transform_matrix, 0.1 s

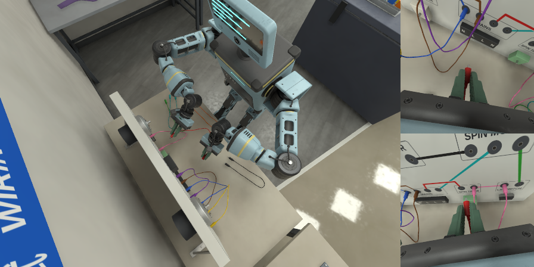R 559 25 236, 73 12 -67, 17 -99 1, 12. L 495 214 194, 53 12 -84, 22 -98 0, 11. Base. Camera 657 403 1133, -22 -30 -93, -80 60 -1
right matrix: 0.657 0.172 0.734 0.559 0.118 -0.985 0.125 0.025 0.745 0.005 -0.667 0.236; gripper: 0.012
left matrix: 0.819 0.218 0.530 0.495 0.183 -0.976 0.118 0.214 0.543 0.000 -0.840 0.194; gripper: 0.011
base: 0.000 0.000 0.000

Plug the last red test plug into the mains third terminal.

right matrix: 0.664 0.102 0.741 0.569 0.071 -0.995 0.073 0.040 0.744 0.004 -0.668 0.201; gripper: 0.000
left matrix: 0.762 0.119 0.637 0.520 0.095 -0.993 0.072 0.223 0.641 0.006 -0.768 0.176; gripper: 0.000
